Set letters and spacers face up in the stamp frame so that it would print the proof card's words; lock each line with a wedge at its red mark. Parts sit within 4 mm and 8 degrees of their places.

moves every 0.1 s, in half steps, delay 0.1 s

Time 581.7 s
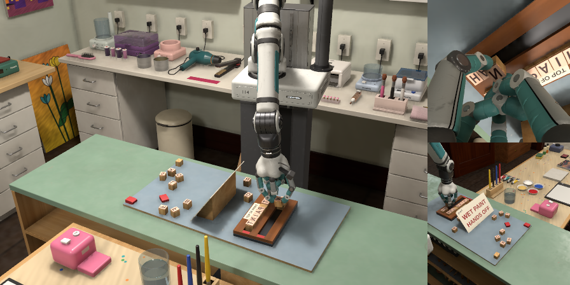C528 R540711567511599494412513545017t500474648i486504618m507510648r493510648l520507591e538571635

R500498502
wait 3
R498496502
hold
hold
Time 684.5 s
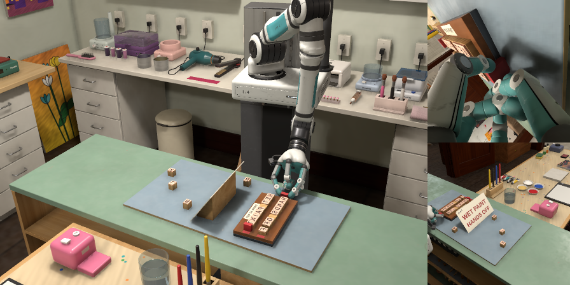C528 R551720585471560425595512473018t500479647i486504618m509511647r493514649l520507591e570581631

R498500502498498500500
hold
R500498502
Rt500496499m501502500r495500500
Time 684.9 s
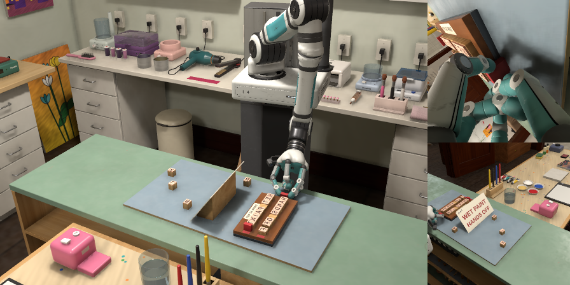C528 R551721586473559424596512475018t500479647i486504618m509511647r493514649l520507591e569582630

Rt500495500
Rr495500500
Rt500495500r496501500
Rt500495500r499502500
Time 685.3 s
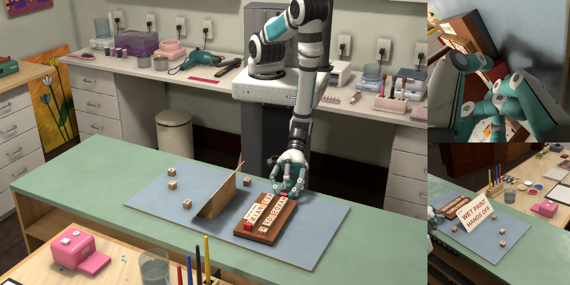C528 R551721586473559424596512475024t500474646i486504618m509513647r488514649l520507591e569582630

Rt500495500r501501499
Rt500495500r502500499
Rt500495500r502499499
Rt500496500r502498499
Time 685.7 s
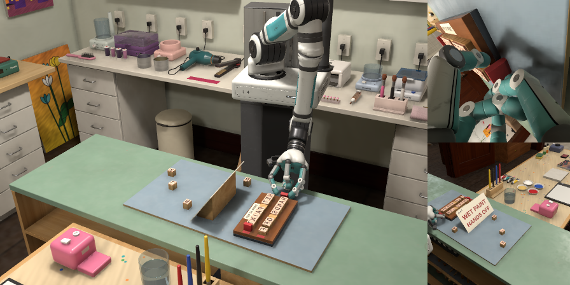C528 R551721586473559424596512475029t500468646i486504618m510513647r489515648l520507591e569582630

Rt500498499
Rr501499499
Rt500499500
Rt500498501
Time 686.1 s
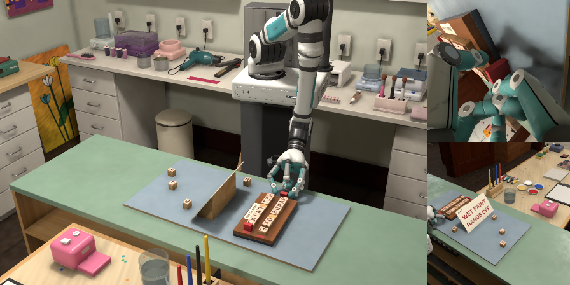C528 R551721586473559424596512475029t500465645i486504618m510513647r490513647l520507591e569582630

hold
hold
hold
R500498502
hold
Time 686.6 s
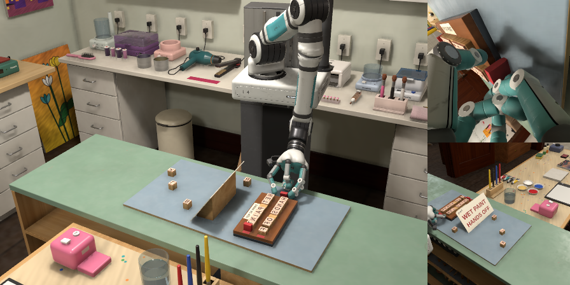C528 R551721586473559424596512475030t500464647i486504618m510513647r490513647l520507591e569582630

hold
hold
hold
hold
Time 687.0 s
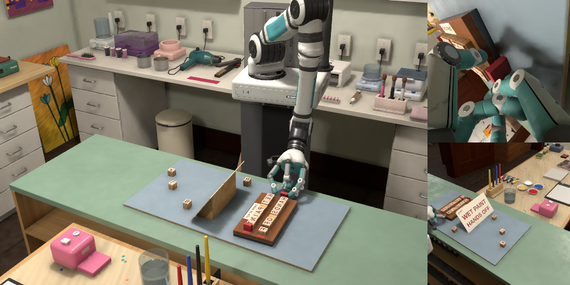C528 R551721585473559424596512475030t500464647i486504618m510513647r490513647l520507591e569582630

R500476502
R500456502500500502500
R500460504505500515500
R500476502509504531500
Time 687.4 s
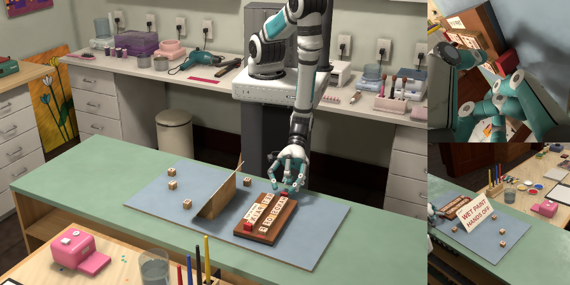C528 R551715586472559424596513475030t500464647i486504618m510513647r490513647l520507591e568577634

R502484498520508542500
R504488496530514543500
R502488496537520532500
R500490498543524516500
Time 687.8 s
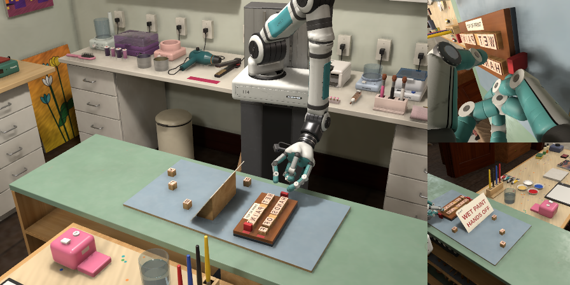C528 R551712585450559437586544473030t500464647i486504618m510513647r490513647l520507591e574575639

R500490496544526504500
R500490496543526494500
R500490496542524480500
R496490498539522470500
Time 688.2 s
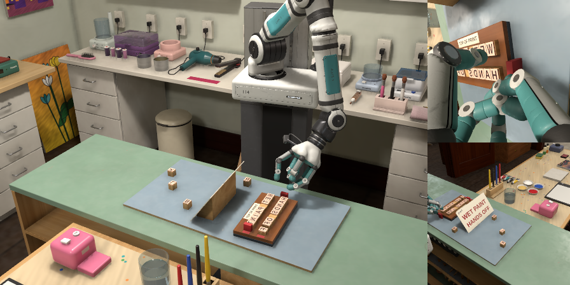C528 R551711585441574468581553474030t500464647i486504618m510513647r490513647l520507591e572571641

R496492496534520461500
R496494498527516454500
R496496496521512452500
R496500500515510451500
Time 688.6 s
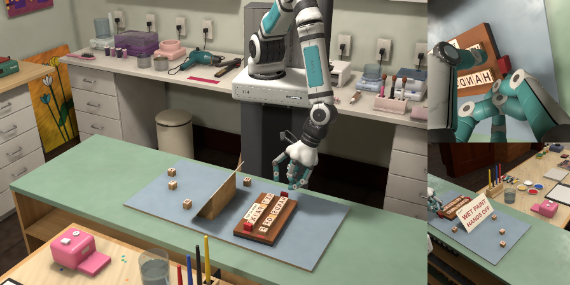C528 R551710584463593494590534473030t500464647i486504618m510513647r490513647l520507591e561567642

R496506500509508453500
R496510502505506452500
R496508502502504464500
hold
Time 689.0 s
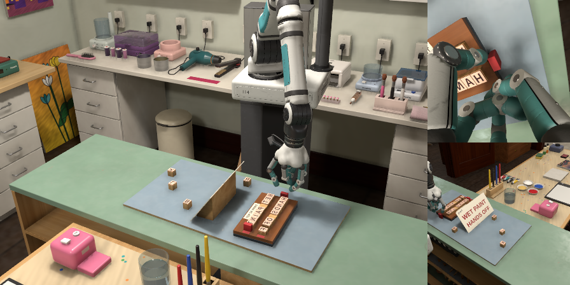C528 R551712584496600501595504469030t500464647i486504618m510513647r490513647l520507591e550565641

R502498504498500496500
R502498504
hold
hold
